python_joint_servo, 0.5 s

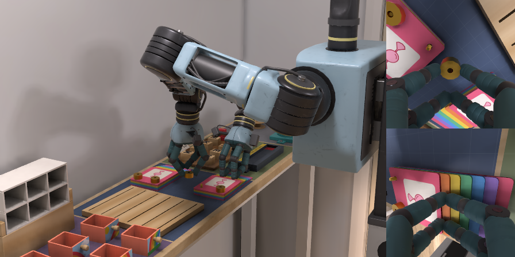R joints 65 67 -88 121 -87 51 -44, 379 -130 842, 1 54 -84, 1 -84 -54, 0, tips 19 -10 131, 19 1 126, -19 -2 126, -19 -15 130. L joints 109 7 -122 91 -72 58 122, 454 -21 882, 7 -5 -100, 68 74 1, 19, tips 18 17 130, 19 -18 131, -19 -6 127, -19 6 127. Torso joints 673. Base. Camera -336 1298 1455, 48 -83 -29, -87 -50 -1
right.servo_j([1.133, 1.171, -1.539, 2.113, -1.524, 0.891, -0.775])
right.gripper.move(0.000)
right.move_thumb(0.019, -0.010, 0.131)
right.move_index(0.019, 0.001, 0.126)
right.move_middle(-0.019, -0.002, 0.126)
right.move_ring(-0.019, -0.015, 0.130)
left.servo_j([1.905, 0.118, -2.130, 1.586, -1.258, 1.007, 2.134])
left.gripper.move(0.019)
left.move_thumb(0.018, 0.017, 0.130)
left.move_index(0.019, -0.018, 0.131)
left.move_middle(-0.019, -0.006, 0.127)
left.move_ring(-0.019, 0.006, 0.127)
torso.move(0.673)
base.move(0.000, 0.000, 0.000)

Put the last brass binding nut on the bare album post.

right.servo_j([1.126, 1.159, -1.548, 2.101, -1.537, 0.890, -0.773])
right.move_thumb(0.019, -0.005, 0.129)
right.move_index(0.019, 0.003, 0.128)
right.move_middle(-0.019, 0.001, 0.127)
right.move_ring(-0.019, -0.007, 0.128)
left.servo_j([1.952, 0.041, -2.168, 1.598, -1.231, 0.989, 2.645])
left.gripper.move(0.004)
left.move_thumb(0.018, 0.005, 0.126)
left.move_index(0.019, 0.001, 0.124)
left.move_middle(-0.019, -0.001, 0.125)
left.move_ring(-0.019, 0.001, 0.125)
